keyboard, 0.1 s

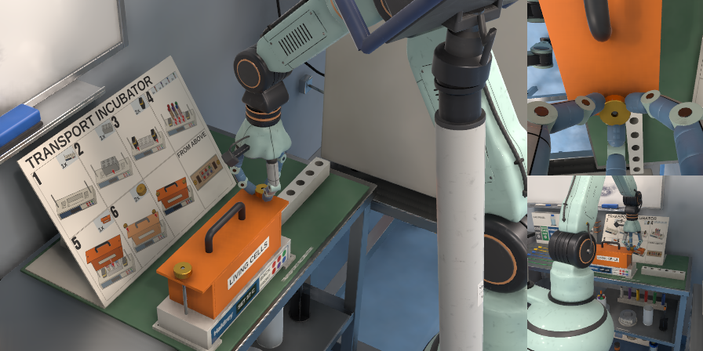R -1 941 1213, 0 100 0, -38 0 93, 22, tips 0 -19 146, 16 10 146, -16 11 146. Base. Camera 1884, 0 60 80, 100 0 0

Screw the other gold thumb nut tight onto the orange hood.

> e13 x15
